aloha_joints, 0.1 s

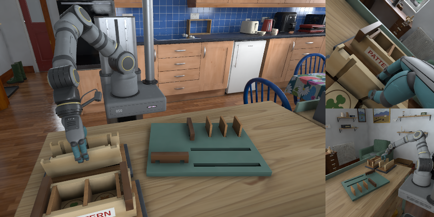R joints 65 41 52 96 -26 26 -7, 545 -159 88, -4 8 -100, 100 0 -4, 7, tips 13 27 104, 17 47 105, 4 47 105. Torso joints 523. Base. Camera 1011 -69 444, -86 24 -45, 27 96 0
[1.134, 0.718, 0.902, 1.684, -0.462, 0.462, -0.128, 0.09, 0.013, 0.027, 0.104, 0.017, 0.047, 0.105, 0.004, 0.047, 0.105, 0.523, 0.000, 0.000, 0.000]

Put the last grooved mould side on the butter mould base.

[1.158, 0.673, 0.891, 1.784, -0.479, 0.330, -0.116, 0.00, 0.014, 0.039, 0.100, 0.017, 0.038, 0.102, 0.004, 0.043, 0.103, 0.523, 0.000, 0.000, 0.000]
